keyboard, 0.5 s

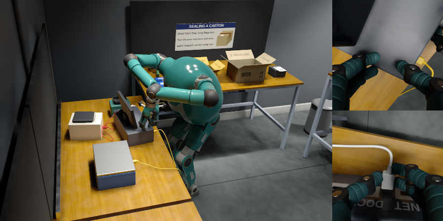R -51 999 1636, -9 100 2, 49 7 -87, 10, tips 0 -14 144, 12 12 146, -12 14 146. L -73 941 1509, -14 98 11, 67 1 75, 23, tips 0 20 146, 12 -19 146, -12 -21 147. Base. Camera 1050, 2 48 87, 100 -4 0

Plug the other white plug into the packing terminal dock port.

R> a17 s6 x10 thumb 0 10 -8 index 0 -9 -5 middle 0 -9 -6 L> z2 middle 0 4 -1
